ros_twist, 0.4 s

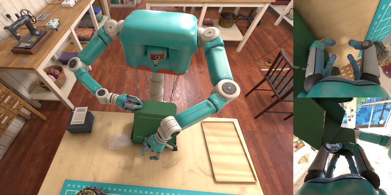R 426 -11 1092, 7 100 -1, -64 5 77, 2, tips 0 -8 122, 7 0 122, 0 8 123, -6 0 122. L 608 74 972, 35 -37 -86, 74 67 2, 48, tips 0 30 123, 30 0 123, 0 -32 124, -30 0 123. Base. Camera 775 121 1683, -56 -16 -81, -24 97 -2

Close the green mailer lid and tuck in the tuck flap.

right_twist: {linear: {x: 0.000, y: 0.000, z: 0.000}, angular: {x: 0.00, y: 0.00, z: 0.00}}
right_gripper: {position: 0.008}
right_thumb: {thumb_x: 0.000, thumb_y: -0.060, thumb_z: 0.036}
right_index: {index_x: 0.089, index_y: 0.000, index_z: 0.073}
right_middle: {middle_x: -0.003, middle_y: 0.087, middle_z: 0.068}
right_ring: {ring_x: -0.086, ring_y: 0.000, ring_z: 0.067}
left_twist: {linear: {x: 0.000, y: 0.000, z: 0.000}, angular: {x: 0.00, y: 0.00, z: 0.00}}
left_gripper: {position: 0.047}
left_thumb: {thumb_x: 0.000, thumb_y: 0.000, thumb_z: 0.000}
left_index: {index_x: 0.000, index_y: 0.000, index_z: 0.000}
left_middle: {middle_x: 0.000, middle_y: 0.007, middle_z: -0.001}
left_ring: {ring_x: 0.000, ring_y: 0.000, ring_z: 0.000}
cmd_vel: {linear: {x: 0.000, y: 0.000}, angular: {z: 0.000}}
